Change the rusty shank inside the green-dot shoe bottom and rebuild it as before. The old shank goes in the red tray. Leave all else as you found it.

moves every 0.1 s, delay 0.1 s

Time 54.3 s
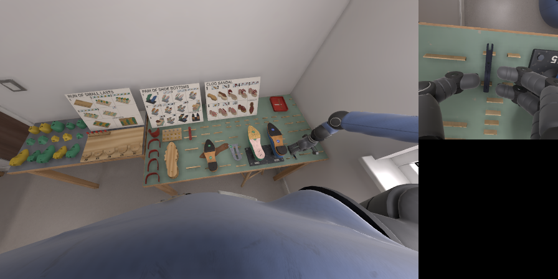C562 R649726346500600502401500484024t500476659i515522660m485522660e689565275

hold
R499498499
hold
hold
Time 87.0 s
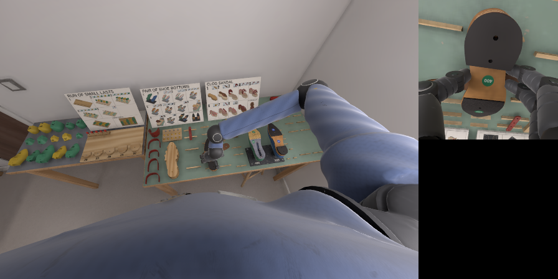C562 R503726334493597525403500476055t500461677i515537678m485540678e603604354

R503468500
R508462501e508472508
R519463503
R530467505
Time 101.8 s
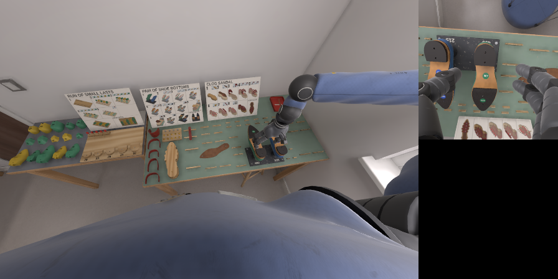C562 R578675337500600500401500485089t500443677i515555678m485555678e675555308

hold
hold
hold
hold
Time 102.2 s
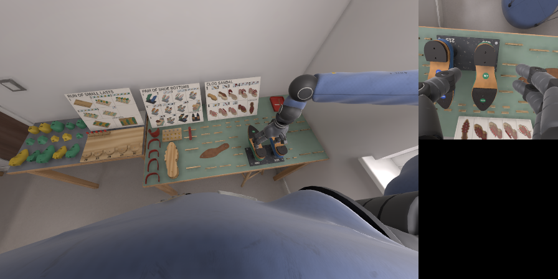C562 R578675337500600500401500485089t500443677i515555678m485555678e675555308

done
